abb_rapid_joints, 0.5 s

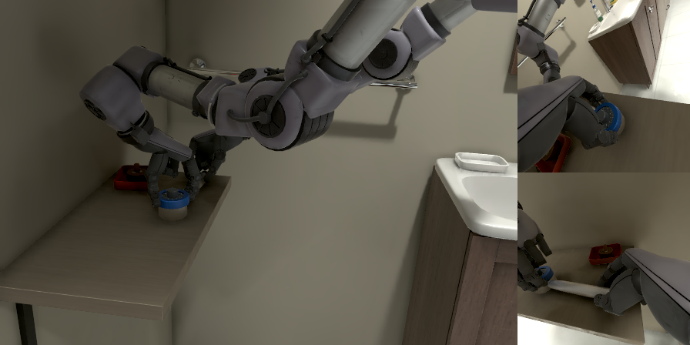R joints 39 -9 37 50 -59 -26, 592 18 20, -31 64 -71, 90 43 0, 14, tips 15 31 124, 21 58 125, 5 61 125, -12 43 56, -28 41 51. L joints 31 -1 67 36 -103 -95, 521 163 40, 0 0 -100, 21 98 0, 52, tips 16 -14 124, 24 -81 125, 5 -81 125, -12 -41 57, -27 -39 52. Torso joints 581. Base. Camera -115 749 415, 56 -75 -35, -79 -61 4
T_ROB_R: MoveAbsJ [39.0,-9.2,37.4,50.3,-59.0,-25.7], vmax, fine, tool0;
T_ROB_R: g_MoveTo 13.9;
T_ROB_R: Set_thumb [15.2,30.6,123.8];
T_ROB_R: Set_index [21.4,58.1,124.6];
T_ROB_R: Set_middle [5.0,61.1,125.2];
T_ROB_R: Set_ring [-11.8,42.8,56.0];
T_ROB_R: Set_little [-27.8,40.6,51.0];
T_ROB_L: MoveAbsJ [30.6,-1.3,66.9,35.9,-102.8,-94.7], vmax, fine, tool0;
T_ROB_L: g_MoveTo 52.1;
T_ROB_L: Set_thumb [15.6,-13.9,124.4];
T_ROB_L: Set_index [23.6,-80.8,125.4];
T_ROB_L: Set_middle [5.0,-81.3,125.2];
T_ROB_L: Set_ring [-11.6,-41.5,57.0];
T_ROB_L: Set_little [-27.4,-38.9,52.3];
Set_torso [580.6];
Set_base [0.0,0.0,0.0];

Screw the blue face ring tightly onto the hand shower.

T_ROB_R: MoveAbsJ [38.5,-9.3,37.7,50.1,-58.9,-25.7], vmax, fine, tool0;
T_ROB_R: g_MoveTo 0.5;
T_ROB_R: Set_thumb [17.0,61.8,110.8];
T_ROB_R: Set_index [20.5,40.8,116.9];
T_ROB_R: Set_middle [5.0,44.9,117.2];
T_ROB_R: Set_ring [-11.6,42.4,56.0];
T_ROB_R: Set_little [-27.6,40.7,51.0];
T_ROB_L: MoveAbsJ [38.1,-3.5,53.3,30.2,-109.2,-114.7], vmax, fine, tool0;
T_ROB_L: g_MoveTo 37.3;
T_ROB_L: Set_thumb [15.3,-41.6,118.5];
T_ROB_L: Set_index [22.6,-66.9,123.4];
T_ROB_L: Set_middle [5.0,-66.3,122.2];
T_ROB_L: Set_ring [-11.6,-42.1,56.2];
T_ROB_L: Set_little [-27.5,-40.2,50.7];
Set_base [0.1,0.0,0.0];
